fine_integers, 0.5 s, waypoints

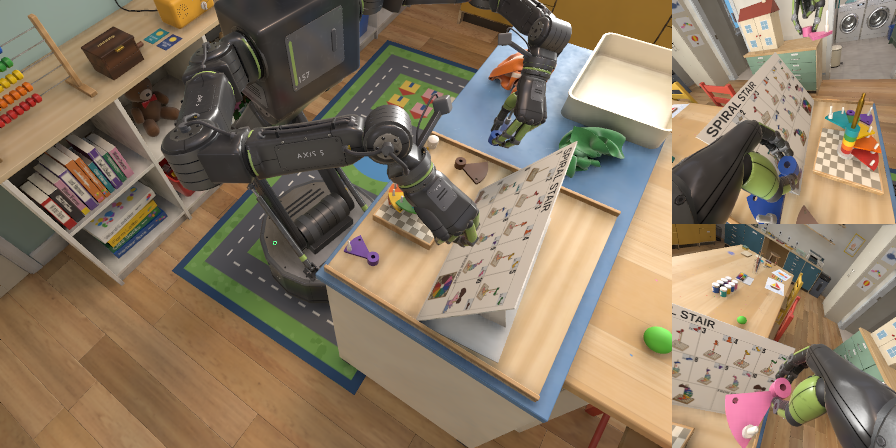R 609 -146 1099, -1 17 -98, 100 8 0, 23, tips 14 27 124, 24 65 125, 6 65 125, -10 43 56, -22 42 51. L 493 197 985, -24 -31 -92, -78 62 -1, 22, tips 15 -26 124, 25 -63 126, 7 -64 126, -10 -43 56, -22 -42 51. Base. Camera 786 -518 1713, -43 33 -84, 67 74 -6
60916,-14564,109915,-20411,-22103,-1830,2291,1441,2706,12402,2389,6480,12522,573,6515,12494,-1034,4304,5596,-2193,4175,5057,49334,19689,98536,12012,-24985,2511,2209,1511,-2633,12432,2461,-6296,12580,660,-6388,12561,-996,-4254,5584,-2177,-4172,5093,0,0,0

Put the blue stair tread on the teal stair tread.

60916,-14583,109921,-20410,-22103,-1815,813,1575,3836,12106,2282,5863,12376,553,5988,12278,-1071,4255,5559,-2135,4130,5140,46651,15178,102500,4169,-27129,945,761,1630,-4014,12144,2314,-5552,12374,633,-5723,12326,-1007,-4277,5551,-2139,-4171,5096,0,1,0
